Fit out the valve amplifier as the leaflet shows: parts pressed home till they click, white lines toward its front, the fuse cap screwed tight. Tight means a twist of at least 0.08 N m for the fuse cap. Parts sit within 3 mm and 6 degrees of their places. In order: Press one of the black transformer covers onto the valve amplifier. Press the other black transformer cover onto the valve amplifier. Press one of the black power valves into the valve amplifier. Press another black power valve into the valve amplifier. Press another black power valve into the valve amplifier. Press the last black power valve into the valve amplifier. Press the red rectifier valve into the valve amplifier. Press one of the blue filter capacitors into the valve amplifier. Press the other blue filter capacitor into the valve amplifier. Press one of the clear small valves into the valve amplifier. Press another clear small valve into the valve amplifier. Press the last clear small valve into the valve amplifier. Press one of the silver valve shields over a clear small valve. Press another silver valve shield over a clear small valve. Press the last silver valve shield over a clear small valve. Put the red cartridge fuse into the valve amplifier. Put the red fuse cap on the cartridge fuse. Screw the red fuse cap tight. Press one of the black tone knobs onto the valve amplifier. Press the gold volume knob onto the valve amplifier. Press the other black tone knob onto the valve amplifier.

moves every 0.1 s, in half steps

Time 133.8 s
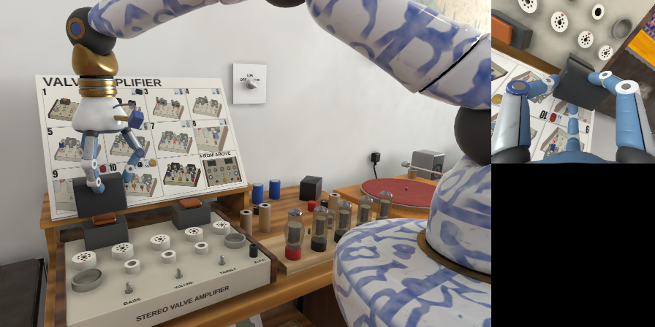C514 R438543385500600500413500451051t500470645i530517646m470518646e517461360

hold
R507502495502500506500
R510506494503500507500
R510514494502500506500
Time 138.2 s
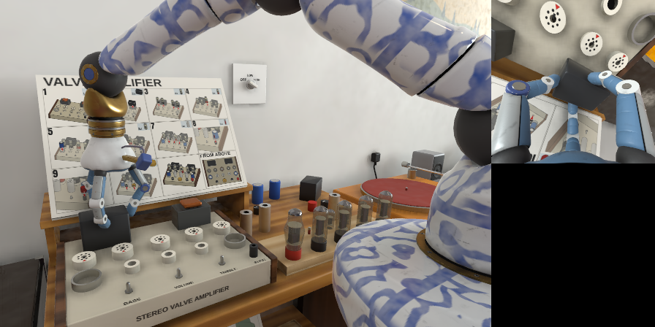C514 R439560385497600500413497451051t500470645i530517645m469517646e516463361

Rt500499500i501500500m499500500
Rt500499500i501500500m499501500
Rt500499499i500501499m499501499
Rt500498500i501501500m499501500
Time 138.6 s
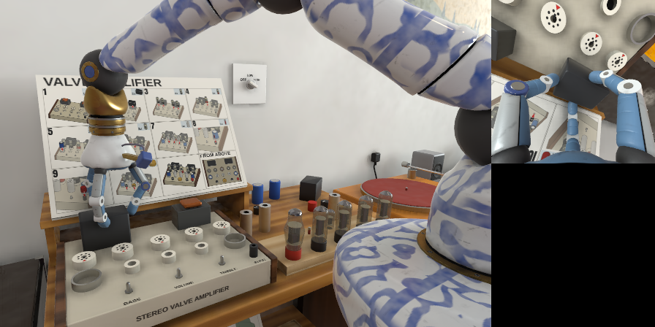C514 R439559385496600500413497451057t500467645i533517646m467518647e517463361

Rt500493500i503503500m497503500
Rt500493501i504504500
Ri502502500m498502500
hold
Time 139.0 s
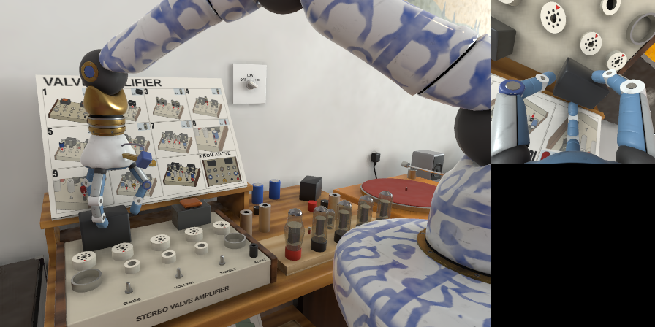C514 R439559385496600500413497451066t500460646i536521646m464521646e517463361

hold
R503502497
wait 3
R503486497
R503472497t500496500i502502500m497502500
R510460498t500494500i504502500m496502500
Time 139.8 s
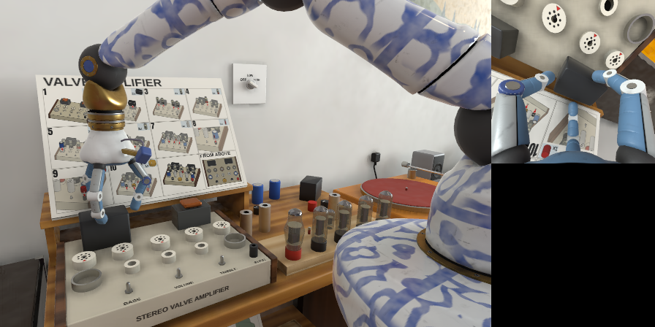C514 R439557385496600500413497451066t500460646i536521646m464521646e517462361

R519456503
R541468511500498500500
R567486520
R587498527499496498500
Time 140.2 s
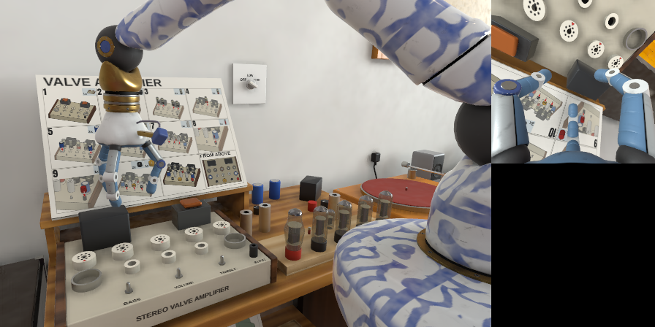C514 R447549388496600500414496450075t500454646i540522646m461523646e525453361

R599506530499492498500
R604510533501490497500
R605510534501488497500
R603510535501486497500
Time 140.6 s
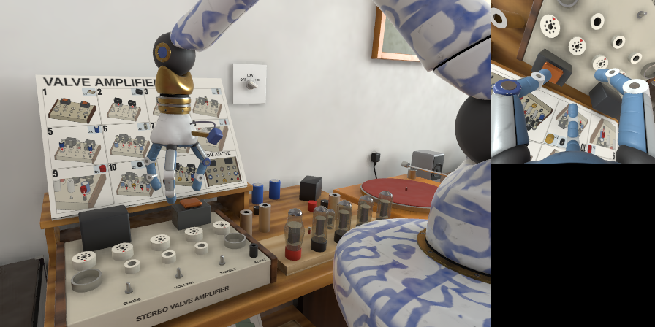C514 R469550396496600500417497444076t500454646i540522646m461523646e538444364

R604510537501486497500
R602510542501486497500
R599510546501486497500
R595510552499486498500
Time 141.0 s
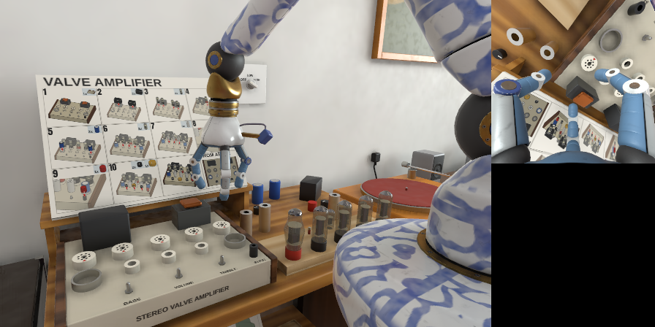C514 R491553406497600500424498435076t500454646i540522646m461523646e550438366

R591508558499486498500e518512542
R589510563501486497500
R586510566501486497500
R582508572501486497500
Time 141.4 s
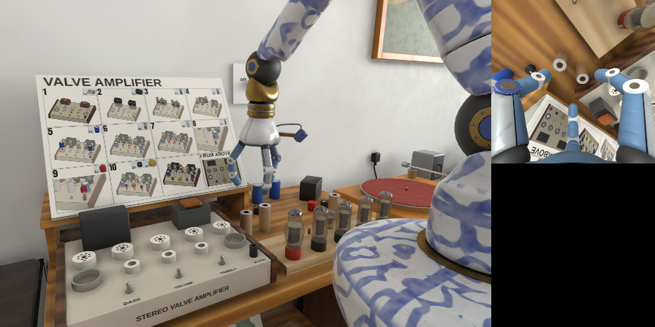C514 R508554418497600500431498428076t500454646i540522646m461523646e558437371

R576510574501486497500
R573510578501486497500
R571508583502486499500
R566508585502486499500
